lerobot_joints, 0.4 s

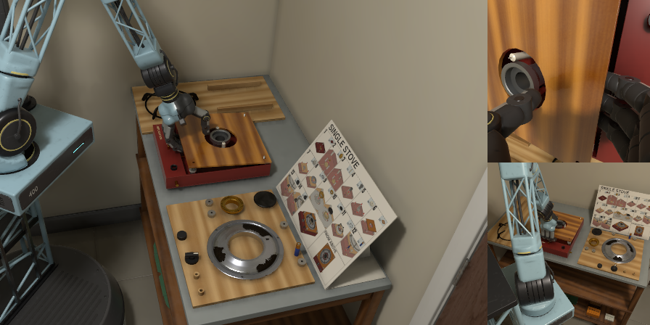R joints -72 26 -17 133 -59 0 -100, 394 453 108, 31 24 -92, -73 -56 -39, 73, tips 0 -49 176, 30 47 178, 0 47 178, -30 47 178. Torso joints 483. Base. Camera 999 -851 1247, -23 72 -65, 93 37 8
{"j1.pos": -72.4, "j2.pos": 26.2, "j3.pos": -17.3, "j4.pos": 133.2, "j5.pos": -58.8, "j6.pos": 0.3, "j7.pos": -100.3, "grip.pos": 48, "thumb_x.pos": 0.0, "thumb_y.pos": -49.0, "thumb_z.pos": 175.9, "index_x.pos": 30.3, "index_y.pos": 46.9, "index_z.pos": 178.1, "middle_x.pos": 0.0, "middle_y.pos": 46.9, "middle_z.pos": 178.1, "ring_x.pos": -30.3, "ring_y.pos": 47.0, "ring_z.pos": 178.0, "t1.pos": 482.9, "forward.pos": 0.0, "left.pos": 0.0, "turn_left.pos": 0.0}

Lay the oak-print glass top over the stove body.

{"j1.pos": -74.6, "j2.pos": 26.7, "j3.pos": -19.5, "j4.pos": 133.8, "j5.pos": -58.5, "j6.pos": -0.6, "j7.pos": -99.9, "grip.pos": 45, "thumb_x.pos": 0.0, "thumb_y.pos": -49.0, "thumb_z.pos": 175.8, "index_x.pos": 30.3, "index_y.pos": 43.8, "index_z.pos": 177.7, "middle_x.pos": 0.0, "middle_y.pos": 43.3, "middle_z.pos": 177.9, "ring_x.pos": -30.3, "ring_y.pos": 43.0, "ring_z.pos": 177.8, "t1.pos": 483.1, "forward.pos": 0.0, "left.pos": 0.0, "turn_left.pos": 0.0}
